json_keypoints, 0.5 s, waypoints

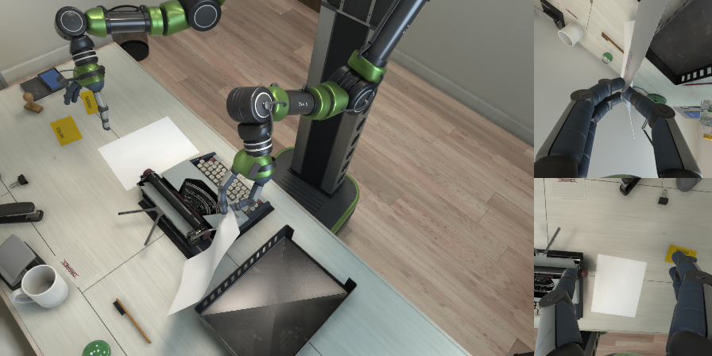R 674 -399 276, 32 -4 -95, 3 -100 5, 126, tips 0 -75 145, 12 74 147, -12 74 147. L 684 140 350, 64 -7 -77, -34 87 -36, 0, tips 0 5 147, 12 -6 148, -12 -5 148. Camera 1037 462 1119, -49 -32 -81, -62 78 7
{"right": {"points": [635.8, -395.2, 389.9, 671.9, -326.5, 272.8, 676.9, -472.3, 280.0], "thumb": [0.0, -74.8, 145.4], "index": [11.5, 73.6, 146.7], "middle": [-11.5, 73.6, 146.7]}, "left": {"points": [607.9, 148.7, 442.4, 680.9, 148.5, 346.6, 687.6, 131.1, 353.9], "thumb": [0.0, 5.4, 146.5], "index": [11.5, -6.1, 147.8], "middle": [-11.5, -5.1, 148.0]}}

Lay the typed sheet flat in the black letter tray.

{"right": {"points": [635.9, -395.0, 390.0, 672.1, -326.3, 272.8, 677.0, -472.2, 280.0], "thumb": [0.0, -75.2, 145.4]}, "left": {"points": [561.7, 300.0, 412.9, 636.8, 293.5, 319.0, 650.9, 290.1, 332.7], "thumb": [0.0, 0.6, 145.0], "index": [11.5, -2.1, 145.8], "middle": [-11.5, -0.4, 146.3]}}
